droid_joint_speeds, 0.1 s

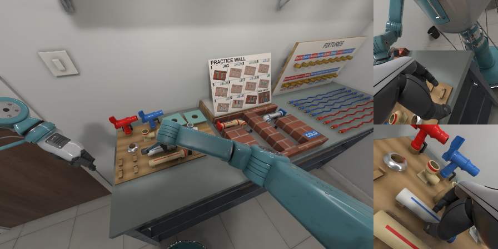R joints 66 0 -74 84 26 -80 57, 506 103 35, -1 0 -100, 94 35 -1, 11, tips 15 29 124, 16 66 125, 7 44 70. L joints 75 82 -71 108 122 -80 -79, 363 341 123, 0 1 -100, 20 98 1, 29, tips 15 -17 124, 15 -77 125, 6 -44 74. Torso joints 299. Base. Head 0 43. Camera 154 0 509, 73 0 -68, 0 -100 0

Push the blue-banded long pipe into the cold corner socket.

[0.00, 0.00, 0.00, 0.00, 0.00, 0.00, 0.00, 1.00, 0.000, 0.000, 0.000, 0.000, 0.000, 0.000, 0.000, 0.000, -0.018, 0.00, 0.00, 0.00, 0.00, 0.00, 0.00, 0.00, 0.70, 0.000, 0.000, 0.000, 0.000, 0.000, 0.000, 0.000, 0.000, 0.000, 0.000, 0.000, 0.000, 0.00, 0.00, 0.00]
